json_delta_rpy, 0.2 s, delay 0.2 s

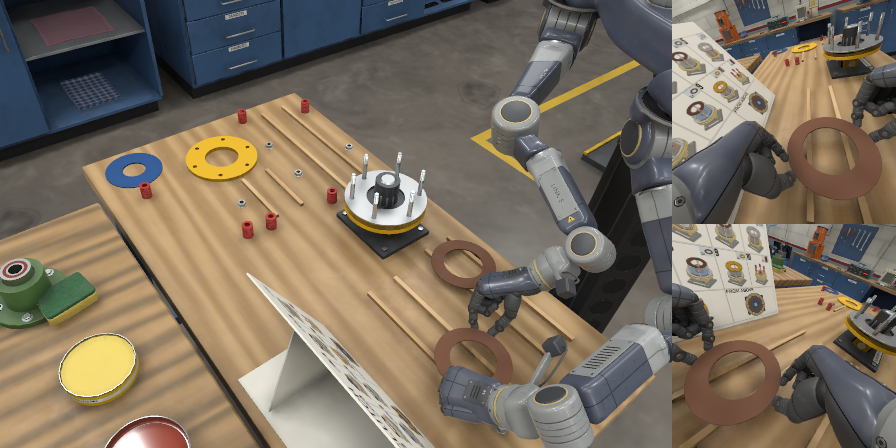R 341 338 47, 20 30 -93, 88 -47 4, 7, tips 13 31 125, 15 62 126, 6 44 74, -10 40 66, -20 34 61. L 414 470 50, -16 -33 -93, -85 52 -4, 6, tips 14 -32 124, 15 -62 125, 6 -44 74, -10 -40 66, -19 -34 60. Base. Camera 696 921 896, -8 -71 -70, -100 8 4

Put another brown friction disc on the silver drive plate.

{"right": {"position": {"x": 14.3, "y": -34.9, "z": 18.8}, "rotation": {"roll": 0.0, "pitch": -0.4, "yaw": 2.9}, "grip": 0.06}, "left": {"position": {"x": 8.1, "y": -32.4, "z": 19.6}, "rotation": {"roll": 0.0, "pitch": 0.3, "yaw": 2.8}}}
